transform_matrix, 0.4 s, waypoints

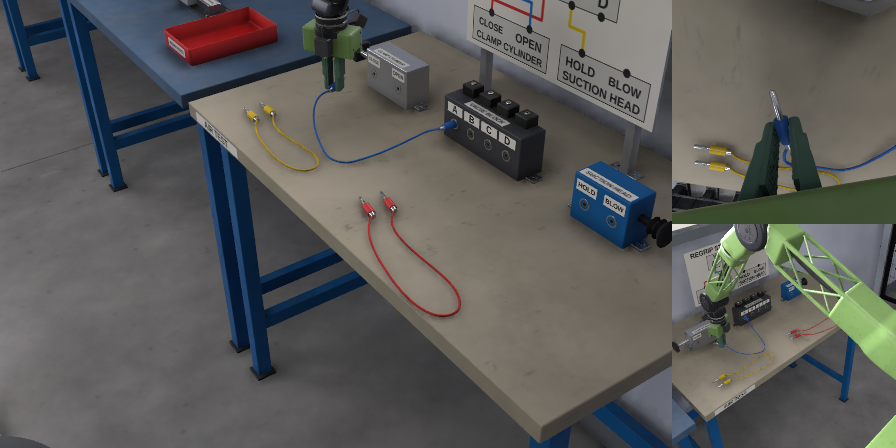R 968 88 60, -1 1 -100, 48 -88 -1, 14. Base. Camera 179 -1289 853, 40 71 -58, 85 -52 -5
matrix: 0.875 0.484 -0.005 0.968 0.484 -0.875 0.007 0.088 -0.001 -0.008 -1.000 0.060; gripper: 0.014
base: 0.000 0.000 0.000

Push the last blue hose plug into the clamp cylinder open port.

matrix: 1.000 0.012 -0.008 1.037 0.012 -1.000 0.004 0.062 -0.008 -0.004 -1.000 0.035; gripper: 0.000
